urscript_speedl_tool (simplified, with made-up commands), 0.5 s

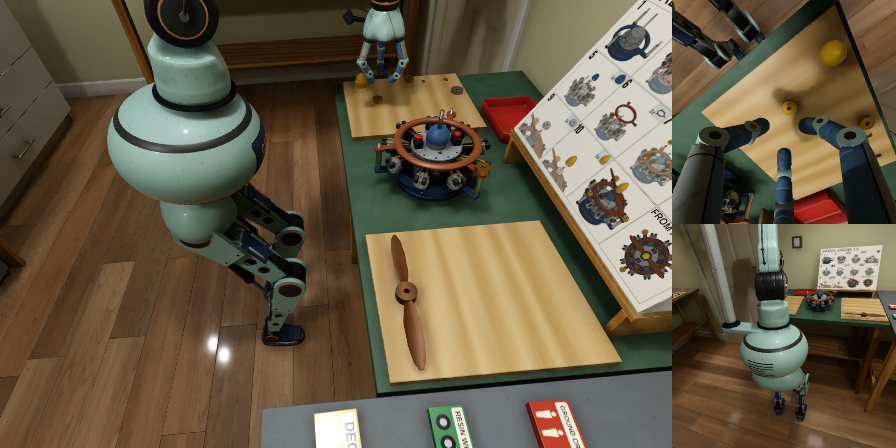R 91 447 883, -1 100 -1, 87 1 49, 39, tips 0 -27 147, 24 14 146, -23 14 147. Base. Camera 1342, -3 74 67, 100 4 0

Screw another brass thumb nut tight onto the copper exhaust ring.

speedl(in_tool([0.016, 0.003, 0.040, 0.00, 0.00, -0.08]), a=5)
rq_move(185)
set_thumb([0.000, 0.000, 0.000])
set_index([0.000, 0.000, 0.000])
set_middle([0.000, 0.000, 0.000])
set_base([0.000, 0.000, 0.000])
